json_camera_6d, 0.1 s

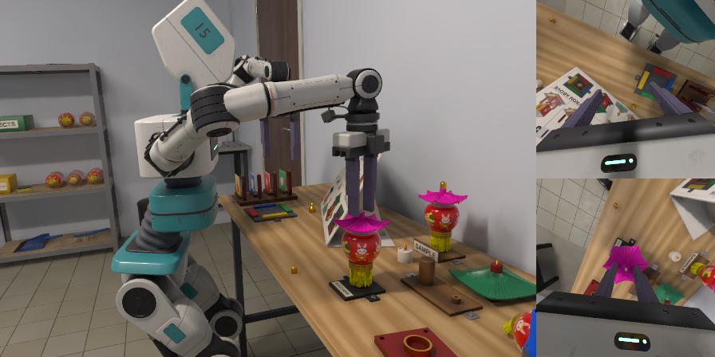R 200 63 853, 4 98 21, 80 -16 59, 38. L 39 -76 1270, 4 97 22, -73 -12 68, 110. Base. Camera 443, -4 -98 -22
{"right": {"position": [0.200, 0.063, 0.853], "rotation": [-0.605, -0.144, 0.783, 0.795, -0.159, 0.585], "gripper": 0.038}, "left": {"position": [0.039, -0.076, 1.270], "rotation": [-0.686, 0.188, -0.703, -0.726, -0.119, 0.677], "gripper": 0.110}, "base": [0.000, 0.000, 0.000]}

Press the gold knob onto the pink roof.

{"right": {"position": [0.197, 0.034, 0.849], "rotation": [-0.605, -0.144, 0.783, 0.795, -0.160, 0.585], "gripper": 0.038}, "left": {"position": [0.038, -0.077, 1.270], "rotation": [-0.686, 0.189, -0.703, -0.726, -0.119, 0.677], "gripper": 0.110}, "base": [0.000, 0.000, 0.000]}
